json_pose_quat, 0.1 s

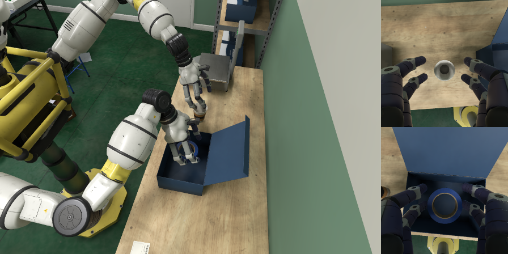R 833 68 182, 43 5 -90, 12 -99 0, 100, tips 29 -63 234, 29 63 235, -29 65 235, -29 -64 235. L 818 417 195, 43 -2 -90, -6 -100 0, 110, tips 29 68 234, 29 -67 235, -29 -67 235, -29 67 235. Camera 916 -504 1061, -10 62 -78, 98 21 4
{"right": {"position": [0.833, 0.068, 0.182], "rotation": [0.013, -0.973, -0.061, -0.222], "gripper": 0.100, "thumb": [0.029, -0.063, 0.234], "index": [0.029, 0.063, 0.235], "middle": [-0.029, 0.065, 0.235], "ring": [-0.029, -0.064, 0.235]}, "left": {"position": [0.818, 0.417, 0.195], "rotation": [0.006, 0.975, -0.028, 0.222], "gripper": 0.110, "thumb": [0.029, 0.068, 0.234], "index": [0.029, -0.067, 0.235], "middle": [-0.029, -0.067, 0.235], "ring": [-0.029, 0.067, 0.235]}}

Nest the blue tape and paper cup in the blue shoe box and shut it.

{"right": {"position": [0.832, 0.069, 0.173], "middle": [-0.029, 0.043, 0.232], "ring": [-0.029, -0.040, 0.232]}, "left": {"position": [0.820, 0.417, 0.187], "thumb": [0.029, 0.067, 0.235]}}
